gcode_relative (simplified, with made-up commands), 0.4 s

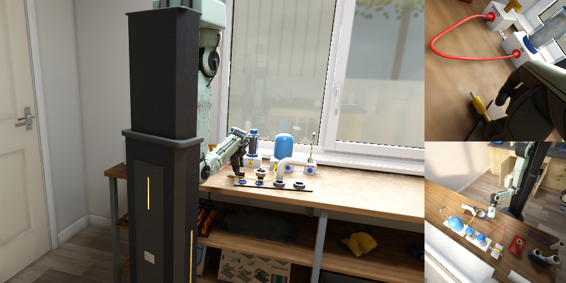R 509 49 31, 9 -13 -99, 80 61 0, 15, tips 22 32 128, 24 81 130, 8 52 89, -14 48 79. Base. Camera -767 -609 542, 82 53 -23, 55 -84 4

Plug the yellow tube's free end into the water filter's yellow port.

G91 G1 X0.7 Y-0.9 Z-15.0 A-1.0 B-0.9 C0.8 S13.6
M100 (thumb) -0.1 1.0 0.2
M100 (index) -0.1 -1.0 -0.1
